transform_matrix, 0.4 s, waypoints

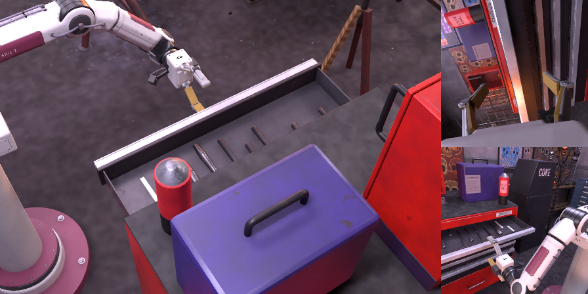R 663 -252 834, 1 -100 -2, 0 2 -100, 132. Camera 117 -1153 2061, 33 49 -81, 84 -53 2
matrix: -1.000 0.000 0.005 0.663 -0.005 0.015 -1.000 -0.252 -0.001 -1.000 -0.015 0.834; gripper: 0.132

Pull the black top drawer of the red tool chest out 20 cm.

matrix: -1.000 0.003 -0.001 0.664 0.001 0.193 -0.981 -0.194 -0.003 -0.981 -0.193 0.849; gripper: 0.144
